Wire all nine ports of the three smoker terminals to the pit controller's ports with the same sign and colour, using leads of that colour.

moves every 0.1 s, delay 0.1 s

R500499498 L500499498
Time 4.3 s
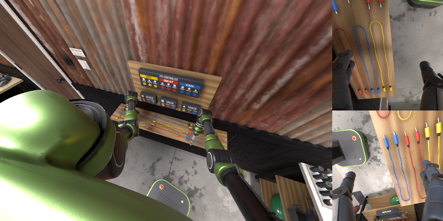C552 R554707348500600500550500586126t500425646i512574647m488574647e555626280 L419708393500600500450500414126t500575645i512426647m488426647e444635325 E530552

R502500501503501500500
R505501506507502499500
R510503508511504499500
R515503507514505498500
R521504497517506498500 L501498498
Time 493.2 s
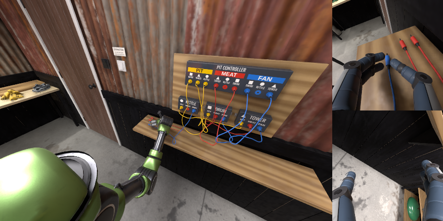C534 R590691276561547564566426491126t500425646i512574647m488574647e521644167 L465652428428551547567532567006t500511644i512488646m488488646e468646312 E527534

L494514503i500498501m500498501
L497509499t500506502
L496503492500498501500
L492500484500495501500
L487499473501491501500
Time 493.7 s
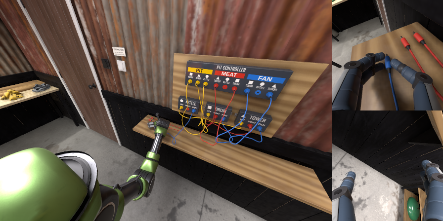C534 R590691277561547564567426491126t500425646i512574647m488574647e520644167 L462656427427551547566532568011t500515645i512487647m488486647e467647310 E527534

L484500465501488501500
L484500459502486501500
L487500458502485501500
L490500464504488500500
L493500473506491499500t500501501
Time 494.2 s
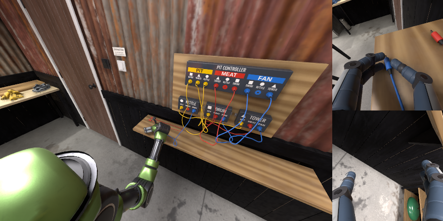C534 R590691277561547564566426491126t500425646i512574647m488574647e521644168 L456656411420549534552530580012t500515645i512486647m488486647e465652301 E527534

L495501484508495498500
L497501491509498497500
L498501495510500497500
L499501496510500497500t500499499
L499501497509500498500
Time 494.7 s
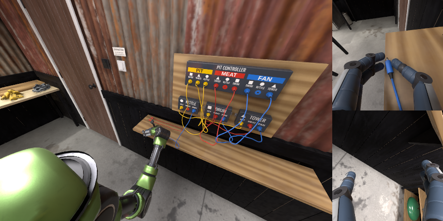C534 R590691277561547564567426491126t500425646i512574647m488574647e521644168 L454656407420547537550517585012t500516646i512486647m488486647e463655294 E527534

L499501497508500498500
hold
hold
hold
hold
L505499496499500501500t500502500i500498500m500498500
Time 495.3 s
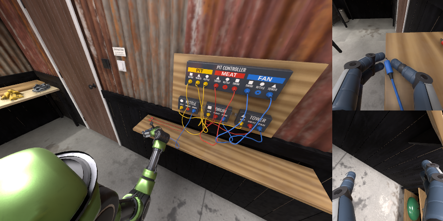C534 R590691277561547564567426491126t500425646i512574647m488574647e521644168 L454657406421546540550511586012t500515645i512486647m488486647e462656291 E527534

L510499493498501501500
L510499493m500499500
L506499496
hold
Lt500500501
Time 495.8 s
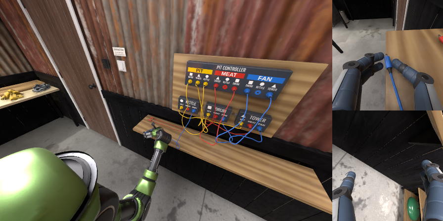C534 R590691277561547564567426491126t500425646i512574647m488574647e521644168 L457657405421546540551513585015t500517645i512485647m488485647e463656291 E527534

hold
hold
Lt500496500i500505500m500504500
Lt500494500m500505500
Lt500494500i500505500m500505500
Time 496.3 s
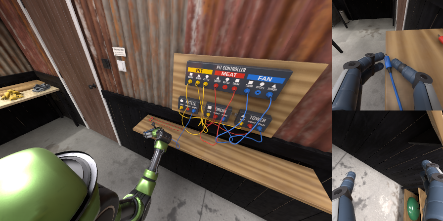C534 R590691277561547564567426491126t500425646i512574647m488574647e521644168 L457657405421546540551513585009t500514646i512488647m488487647e463656291 E527534

Lt500494500i500506500m500505500
Lt500500499i500506500m500501500
Li500506500m500501499
Lt500487494i500507496m500511495
Lt500475487i500514491m500519491
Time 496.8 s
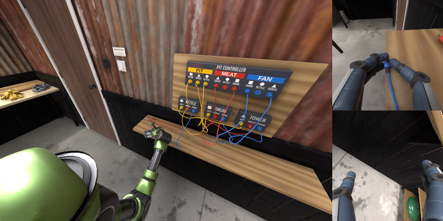C534 R590691277561547564567426491126t500425646i512574647m488574647e521644168 L457657405421546540551513585002t500511645i512496646m488488647e463656291 E527534

Lt500469482i500519488m500526487
Lt500473484m500528486
Lt500481490i500510495m500527487
Lt500488495i500505498m500523490
Lt500493498i500501500m500519492
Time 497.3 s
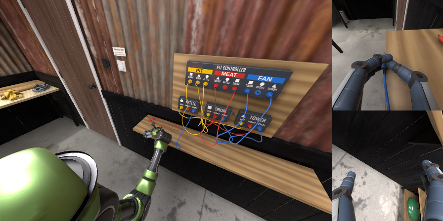C534 R590691277561547564566426491126t500425646i512574647m488574647e521644168 L457657405421546540551513585000t500505644i512501643m488486648e463656291 E527534

Lt500492497
Lt500491496
hold
L500498498
L500488497
L501476495500501501500
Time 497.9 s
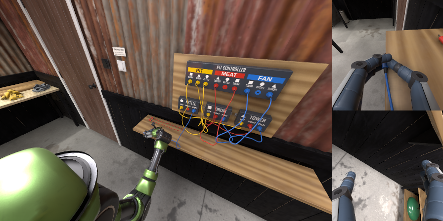C534 R590691277561547564566426491126t500425646i512574647m488574647e521644168 L457657405421546540551513585000t500507645i512500643m488486648e463656291 E527534

L506464485499504502500
L514458473498509504500
L522458460497513506500
L527462452496516508500t500489495i500504498m500520491
L530465449496517508500t500486493i500506497m500522489
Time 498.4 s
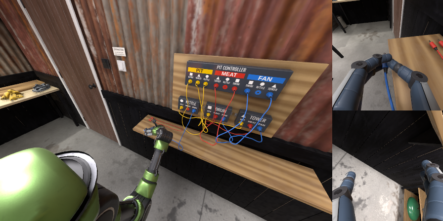C534 R590691277561547564566426491126t500425646i512574647m488574647e521644167 L461643397423544546557516580000t500507645i512500643m488486648e463657288 E527534

L532466450496518508500t500483491i500508495m500525488
L536466453496518507500t500481489i500510494m500527486
L539466457496517506500t500478487i500511493m500529484
L544466462497516504500t500476486i500513493m500531483
L547466468498516501500t500477486
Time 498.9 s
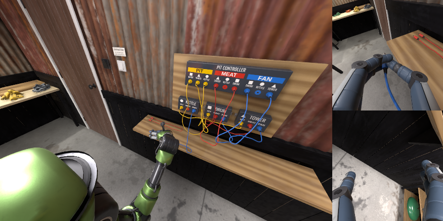C534 R590691277561547564566426491126t500425646i512574647m488574647e521644168 L478627376434539565575528559000t500506644i512502642m488486648e464659279 E527534

L551466473498515499500i500512493
L553466477498515498500
L555466480498514498500
L555467482499514497500m500532482
L555467483499513496500t500479488i500510494m500531483
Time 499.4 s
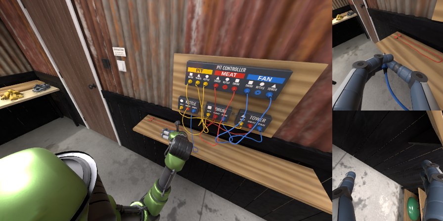C534 R590691277561547564566426491126t500425646i512574647m488574647e521644168 L501613366451541577587529540000t500506644i512502642m488486648e478655285 E527534

L555467483499514496500t500485492i500506496m500527486
L555466482499514497500t500491496i500502499m500522489
L555466482499514497500t500493498i500500499m500520491
L555467482499514496500
L555467483499514496500i500501499
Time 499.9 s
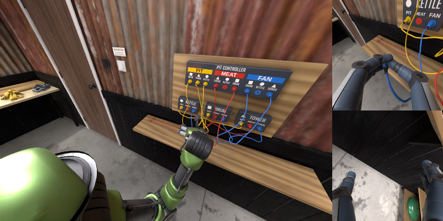C534 R590691277561547564567426491126t500425646i512574647m488574647e520644168 L523600359468544584594525523000t500507645i512501643m488487647e492648288 E527534

L554467483499514496500t500490496i500501500
L554467483499514497500
L554467483499514497500
L554466483499514496500
L554466483499514496500
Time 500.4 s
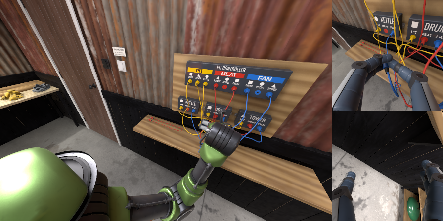C534 R590691277561547564567426491126t500425646i512574647m488574647e520644168 L550585352489547588598521501000t500508645i512501643m488487647e512634290 E527534

L554466483499514496500t500488495i500503499m500520491
L554467483499514496500t500490495i500502499m500519491
L554467483499514496500t500488495i500503499m500520491
L554467485499515497500t500485493i500505497m500522489
L553467489499516497500t500483491i500507496m500525487
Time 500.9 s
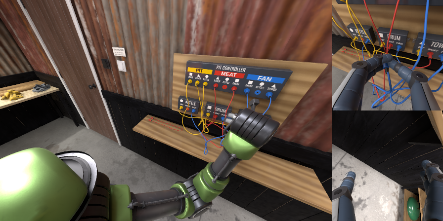C534 R590691277561547564567426491126t500425646i512574647m488574647e520644168 L572572345507548587597516483000t500508645i512501643m488487647e523623289 E527534

L551469499499517498500t500480489i500509495m500527486
L547471511499518500500t500478487i500510494m500529484
L540476525499519502500t500476486i500512493m500531482
L532480536499520504500
L525485543499519505500
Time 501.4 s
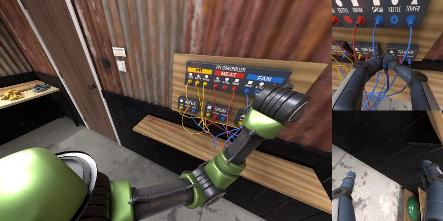C534 R590691277561547564567426491126t500425646i512574647m488574647e520644168 L596559347531550581589515457000t500507644i512503642m488487647e531605298 E527534

L521487545499518505500
L516490540499515504500
L512492532499512503500
L506495520499508502500t500478488i500509494m500531483
Lt500484492i500505497m500527486
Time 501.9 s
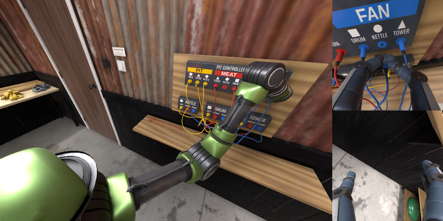C534 R590691276561547564567426491126t500425646i512574647m488574647e520644167 L605554363544554571576520438000t500507644i512504642m488487647e528593311 E527534

Lt500490496i500501500m500522489
Lt500492497i500499500m500520490
hold
hold
hold
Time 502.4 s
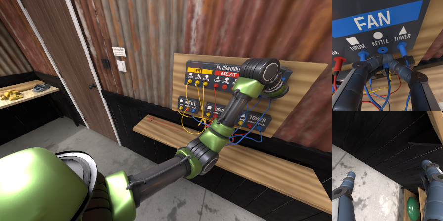C534 R590691277561547564567426491126t500425646i512574647m488574647e520644168 L605554365546555570574520436000t500508645i512502642m488488647e528593312 E527534

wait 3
L498500502
L498500504
L499500505
L500499505
L501498504
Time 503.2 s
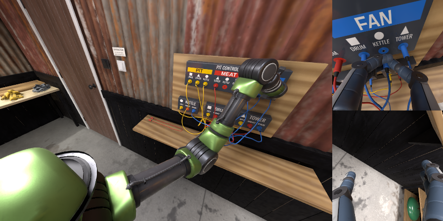C534 R590691277561547564567426491126t500425646i512574647m488574647e520644168 L605554366546555570574520436000t500508645i512501642m488488647e528593313 E527534

L501498504
L500499503
L500499504
hold
Lt500488495i500502499m500520490
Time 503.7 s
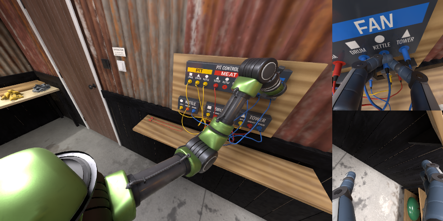C534 R590691277561547564567426491126t500425646i512574647m488574647e520644168 L606554368546555570574520436000t500508645i512501642m488488647e528591314 E527534

Lt500485493i500504498m500522489
Lt500482491i500506497m500525487
Lt500480489i500508495m500527485
L499500502t500474485i500512493m500532482
L501500504t500471482i500515491m500534479
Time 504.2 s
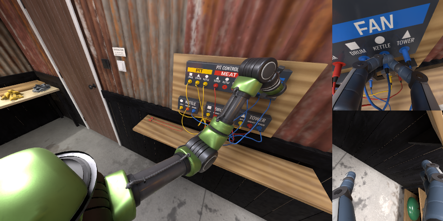C534 R590691277561547564567426491126t500425646i512574647m488574647e520644168 L607554368546555570574520436000t500508645i512503642m488488647e528591314 E527534

L503501506t500471481m500535478
L504501508t500471482
L504501508
L503501507
L503501506
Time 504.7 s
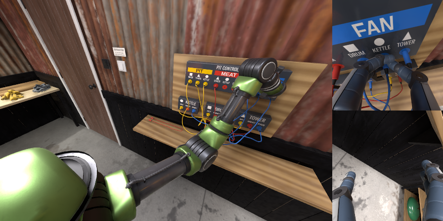C534 R590691277561547564567426491126t500425646i512574647m488574647e521645168 L608554370546555570574520436000t500507644i512505641m488488647e528590315 E527534

L503501506
L503501507
hold
hold
Lt500468477m500531484
hold
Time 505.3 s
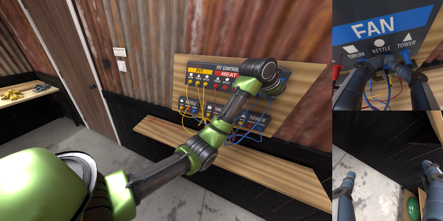C534 R590691277561547564566426491126t500425646i512574647m488574647e521645169 L608554371546555570574520436000t500506644i512505641m488488647e528590315 E527534

hold
hold
Lt500470479
L500501502500500500500
L499500502
L498500502501500499500
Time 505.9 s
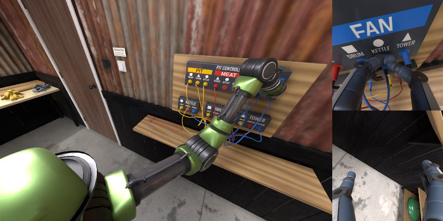C534 R590691277561547564567426491126t500425646i512574647m488574647e520645168 L608555370545555570574520436000t500505643i512505641m488487647e528590315 E527534

L496499500
L495498498
hold
hold
hold
